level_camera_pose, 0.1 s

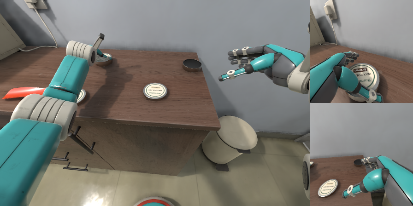R 137 115 196, -70 52 50, 52 -12 85, 63, tips 10 -8 81, 14 69 82, 3 70 83, -8 70 80, -19 69 68. L -216 229 479, 38 63 68, 79 15 -59, 63, tips 10 17 76, 14 -78 77, 3 -79 77, -9 -79 75, -19 -76 62. Camera 1063, 0 75 66, 100 0 0
R534529299430552550552488585063t500500500i500500500m500500500r500500500l500500500 L446557370538563568579515441063t500500500i500500500m500500500r500500500l500500500

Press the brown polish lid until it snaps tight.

L446555370532571563579518441063l500499500
